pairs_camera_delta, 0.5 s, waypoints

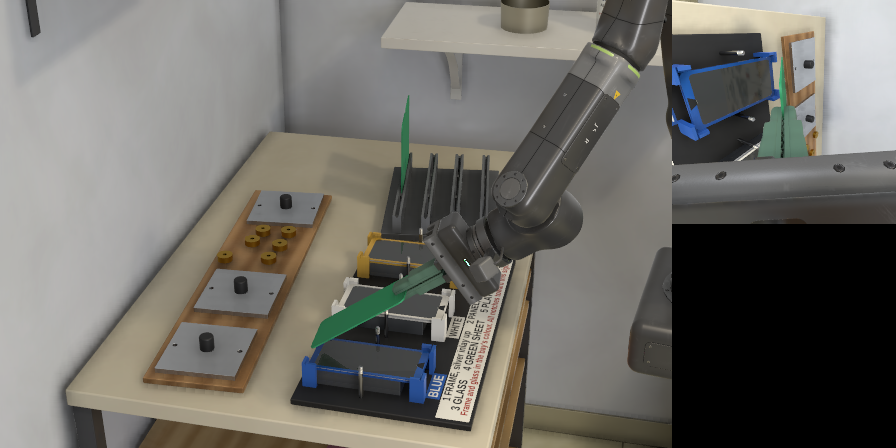R 92 88 1520, -78 45 42, -58 -77 -26, 1. Base. Camera 948, -2 -88 -47

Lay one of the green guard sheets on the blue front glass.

position x=+0 y=+6 z=-8 rotation rx=+0.6 ry=+3.3 rz=+1.2 grip=-1 | base forward=+0 left=+0 turn_left=+0.0
